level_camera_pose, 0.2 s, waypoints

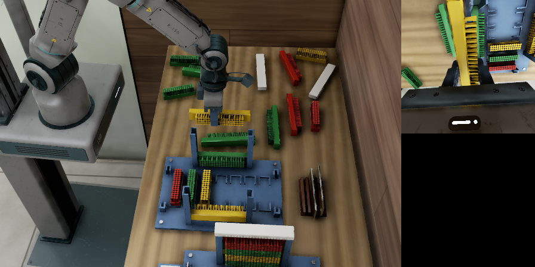R 0 933 881, 0 100 0, -8 0 -100, 33. Base. Camera 1928, -3 75 66, 100 4 0
R500733470500600500492500400033 B500500500

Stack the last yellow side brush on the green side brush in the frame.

R501734467500600500492500400000
